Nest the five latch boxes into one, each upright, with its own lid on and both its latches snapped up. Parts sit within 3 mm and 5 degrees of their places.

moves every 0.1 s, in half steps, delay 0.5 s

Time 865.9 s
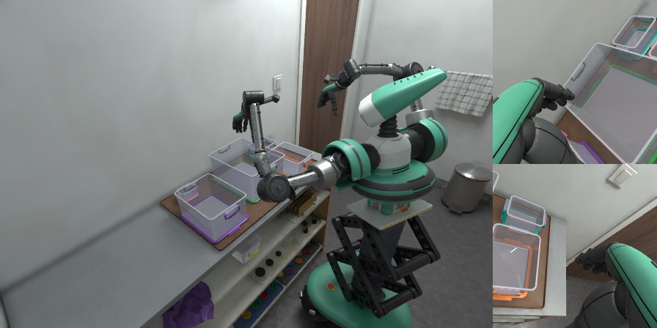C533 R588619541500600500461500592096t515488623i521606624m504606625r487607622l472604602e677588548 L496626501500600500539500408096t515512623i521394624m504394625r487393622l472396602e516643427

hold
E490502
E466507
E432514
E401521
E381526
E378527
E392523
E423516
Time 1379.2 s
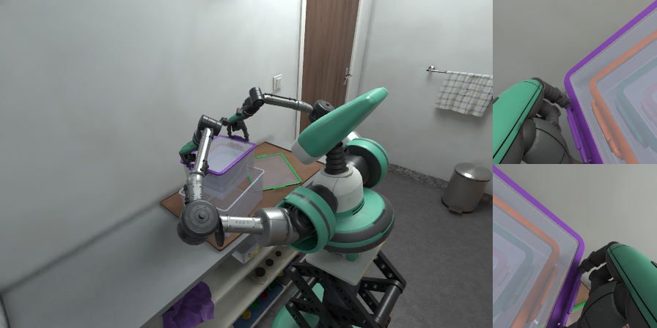C533 R483637516502600503416500554054t510500625i512593626m506545563r490543556l478542551e579618528 L446636458498600497584500446054t511499625i512407626m507455563r490457555l478459550e463620367

R493534493t503511501i504487501 L504536504501498499500t507487501i503511502
R496544493 L507544504
R497548491t503511501i504488501 L506548503t506488501i502511501
R499550490t503510501e504516507 L506550503501502501500t507488501
R499550490 L504550504i502510501
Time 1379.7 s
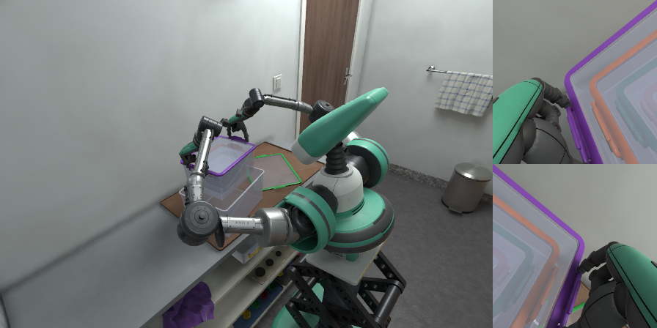C533 R482639516502600503415500553054t511500625i512593626m506545563r490543556l478542551e579620529 L446638458498600497585500447054t511499625i512406626m507455563r490457555l478459550e463622366

R499548490i504488502 L504550504
R497550491 L506552503
R497550491 L504550504e500510494
R497550491 L504548504e500508494
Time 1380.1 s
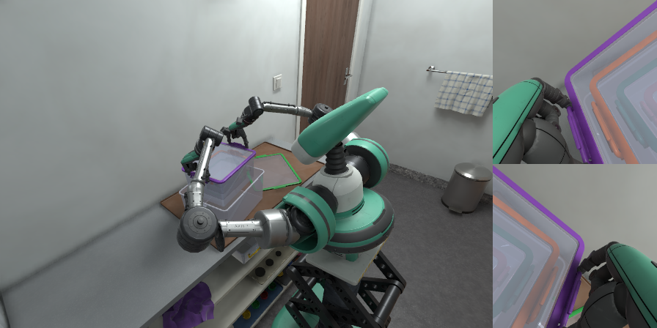C533 R482649516502600503415500553054t510500625i512593626m506545563r490543556l478542551e580624531 L446649458498600497585500448054t511500625i512406626m507455563r490457555l478459550e462626364

R499550490 L504548504
R499550490 L507550504
R497546491 L504546504
R497538491 L504540504
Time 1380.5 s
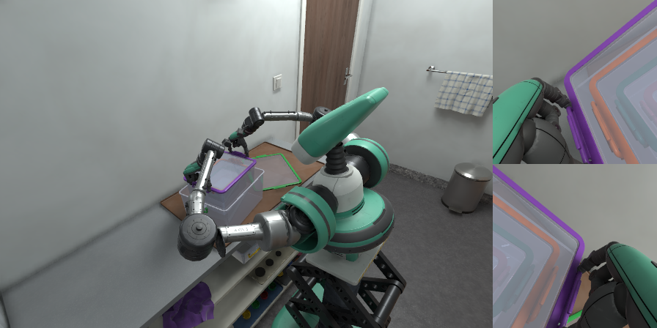C533 R482661516502600503415500553054t510500625i512593626m506545563r490543556l478542551e581629533 L446660458498600497585500447054t512500625i512406626m507455563r490457555l478459550e462630362

R499526490e501506501 L504526504
R499514490 L504512504
L504502504
hold
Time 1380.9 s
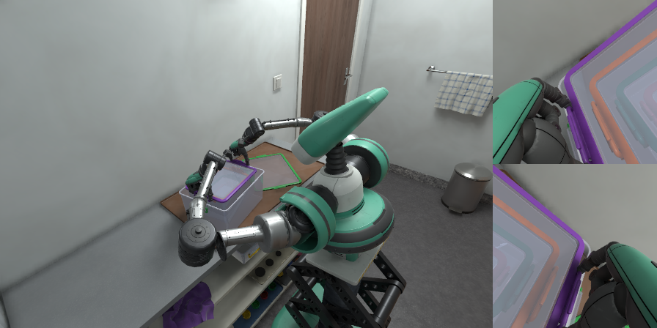C533 R482672516502600503415500553054t510500625i512593626m506545563r490543556l478542551e582634534 L446672458498600497585500447054t512500625i512406626m507455563r490457555l478459550e462633361

hold
hold
R497496491 L504496504
R496498490 L503498503t506489501
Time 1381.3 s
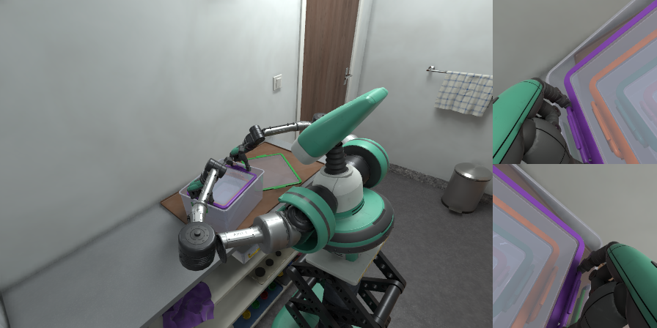C533 R482678516502600503415500553054t510500625i512593626m506545563r490543556l478542551e582636534 L446678458498600497585500447054t512500625i512406626m507455563r490457555l478459550e462634361

R496500487500498500500 L500500503
R496502487 L500502503503502500500
R497504489501498501500 L500506503
R497504489 L501506504
R497504491 L501506501
